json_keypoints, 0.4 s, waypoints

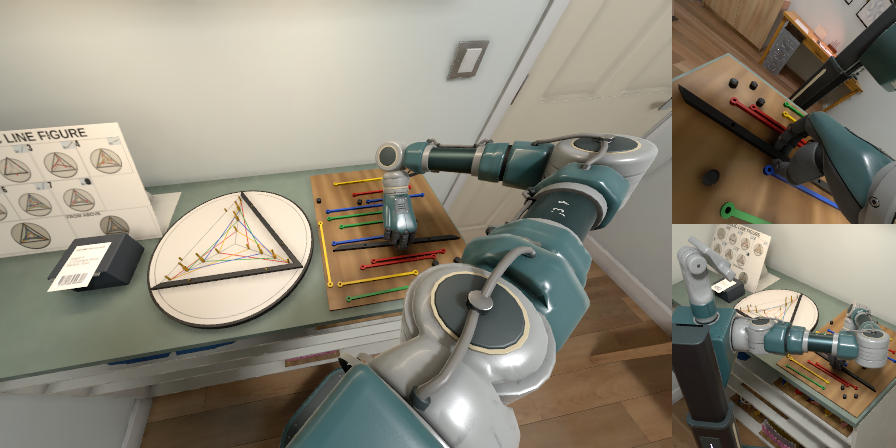R 230 -422 24, -5 4 -100, -79 60 6, 12, tips 16 32 124, 24 59 125, 6 59 126, -10 40 66, -21 39 59. Base. Head -45 51. Camera 105 -59 527, 44 -44 -78, -71 -71 0
{"arm": {"points": [235.3, -426.3, 143.5, 242.4, -431.7, 22.8, 217.1, -412.4, 24.6], "thumb": [15.7, 31.9, 124.3], "index": [23.9, 58.9, 125.4], "middle": [6.2, 58.6, 125.7], "ring": [-9.8, 40.2, 65.9], "little": [-21.3, 39.1, 59.5]}, "base": [0.0, 0.0, 0.000], "head": [-0.784, 0.892]}

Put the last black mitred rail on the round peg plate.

{"arm": {"points": [235.1, -426.3, 141.9, 237.1, -427.7, 21.5, 221.2, -415.6, 22.7], "thumb": [16.7, 50.3, 118.5], "index": [22.5, 50.6, 122.3], "middle": [5.7, 49.1, 121.3], "ring": [-9.8, 40.2, 62.9], "little": [-20.9, 39.1, 56.4]}, "base": [-0.1, 0.1, 0.000], "head": [-0.782, 0.891]}
